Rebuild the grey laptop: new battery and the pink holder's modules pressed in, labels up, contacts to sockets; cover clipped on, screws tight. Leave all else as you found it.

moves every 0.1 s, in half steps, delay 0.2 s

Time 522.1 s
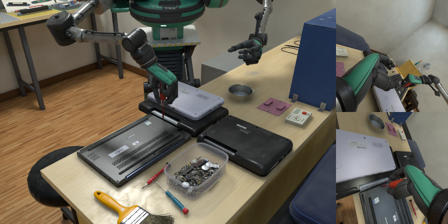C531 R493622468488599491599512506009t516533624i524559626m506557625r490543556l478542551e406572516 L558594508410500456456500590042t515482624i523425626m506425625r490460566l479461560e615562624

R499498502503382500500
R500500500502382501500e583480461
R500500500502382501500
R498498499502382501500
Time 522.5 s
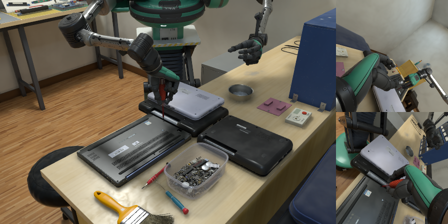C531 R493622468499599487561511579009t516533624i524559626m506557625r490543556l478542551e419572509 L558594508410500456456500590042t515482624i523425626m506425625r490460566l479461560e615562624

R499498502502386501500e570456477
R499500502500420503500
R498498499500466503500e519474492
hold
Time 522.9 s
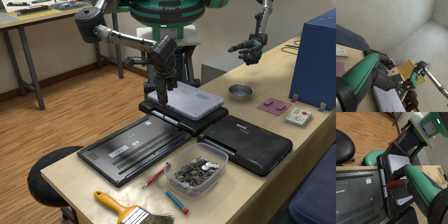C531 R494622468509599491484510598009t516533624i524559626m506557625r490543556l478542551e435566503 L558594508410500456456500590042t515482624i523425626m506425625r490460566l479461560e615562624

R498498499
hold
R500502500
R500506500
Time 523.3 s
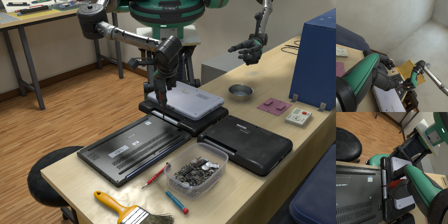C531 R494622468509599492477510597009t516533624i524559626m506557625r490543556l478542551e437562502 L558594508410500456456500590042t515482624i523425626m506425625r490460566l479461560e615562624

R498506499
hold
hold
hold
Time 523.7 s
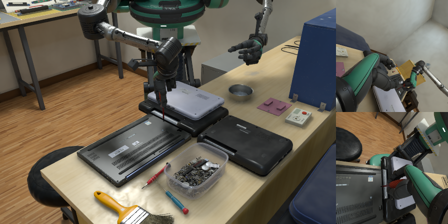C531 R493623468509599492477510597009t516533624i524559626m506557625r490543556l478542551e438563502 L558595508410500456456500590042t515482624i523425626m506425625r490460566l479461560e615562624

R500502500500512500500
R502504501500528500500
R502504501500546500500
R502506501498560499500
R501504498498576499500
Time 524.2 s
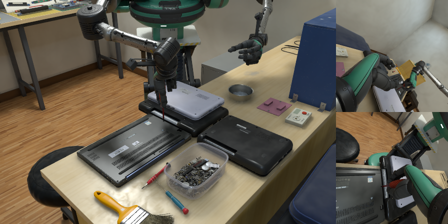C531 R494623468508599491486510599009t516533624i524559626m506556625r490543556l478542551e436564502 L558594509410500456456500590042t515482624i523425626m506425625r490460566l479461560e615562624

R500504500500592500500
R501504498500598500500
R498504499500596500500
R498504499500582497500
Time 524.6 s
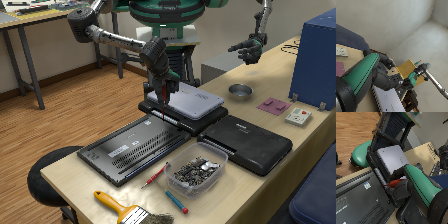C531 R494623468501599488538511592009t516533624i524559626m506556625r490543556l478542551e427567505 L558595509410500456456500590042t515482624i523425626m506425625r490460566l479461560e615562624

R498504499500564497500
R500504500500538500500
R500504500500516500500t503516494i498490496
hold
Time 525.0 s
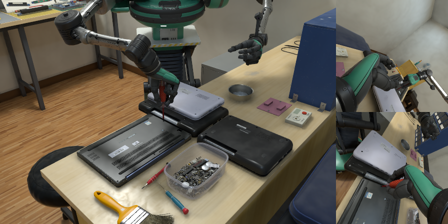C531 R493623468495599488583511555009t516533624i524559626m506556625r490543556l478542551e415569510 L558594509410500456456500590042t515482624i523425626m506425625r490460566l479461560e615562624

hold
hold
R499504502500512500500
R500504500500530500500
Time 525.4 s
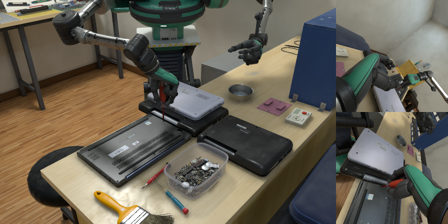C531 R494623468494599489586511549009t516533624i524558625m506556625r490543556l478542551e414570511 L558595509410500456456500590042t515482624i523425626m506425625r490460566l479461560e615562624

R500506500500548500500
R499504502500564500500
R497504500500578500500
R497506500502590501500
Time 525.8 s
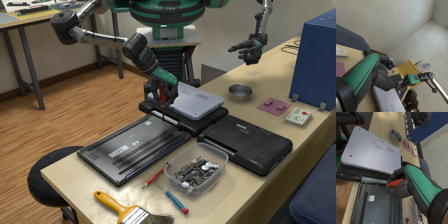C531 R494623468492599490594511531009t516533624i524558625m506556624r490543556l478542551e410570513 L558594509410500456456500590042t515482624i523425626m506425625r490460566l479461560e615562624

R497506500503592500500
R499506502501590498500
R499504502500580500500
R499504502500566500500
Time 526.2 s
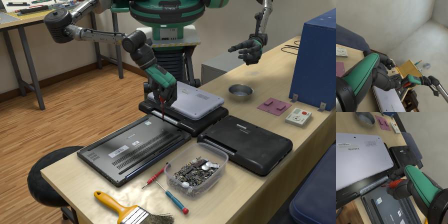C531 R493623468487599497595511472009t516533624i524558625m506556625r490543556l478542551e404570517 L558594509410500456456500590042t515482624i523425626m506425625r490460566l479461560e615562624

R500504500500540500500
R500504500500516500500
hold
hold
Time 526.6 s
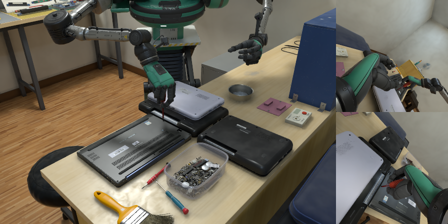C531 R493623468488599503573511432009t516533624i524558625m506556625r490543556l478542551e403571518 L558595509410500456456500590042t515482624i523425626m506425625r490460566l479461560e615562624

R502502501
R502498501
hold
R501500498
hold
R501502498
hold
